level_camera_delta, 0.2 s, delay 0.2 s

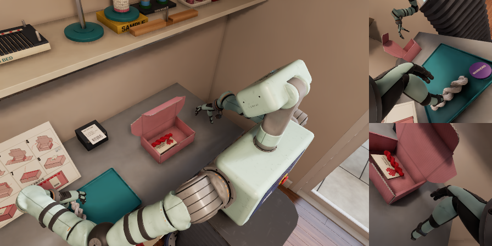R 201 884 869, 0 100 0, -82 0 58, 81, tips 13 -11 103, 18 89 104, 3 90 105. L -335 930 375, 0 100 0, -74 0 -67, 42, tips 13 -12 105, 18 -67 106, 3 -67 105. Base. Camera 1017, 8 73 68, 99 -10 0

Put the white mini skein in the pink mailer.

R500500500t500500500i500501500m500499500 L500511500500500500501t500502500i500498500m500497500 B500500500
